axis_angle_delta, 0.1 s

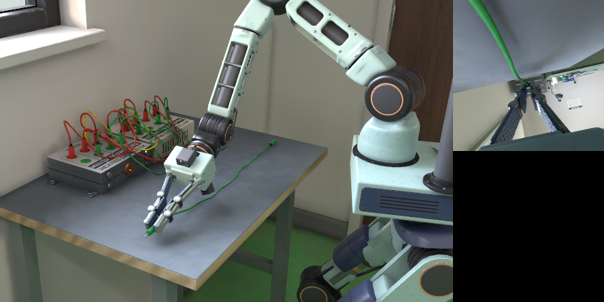R 496 290 42, 26 88 -40, -96 27 -3, 10. Base. Camera 200 1249 640, 15 -90 -40, -98 -18 3

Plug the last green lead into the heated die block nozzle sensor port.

position: 0.5 -1.2 3.8; rotation: -0.82 -0.23 0.53 8.6; gripper: 0.0
base: 0.0 0.0 0.0
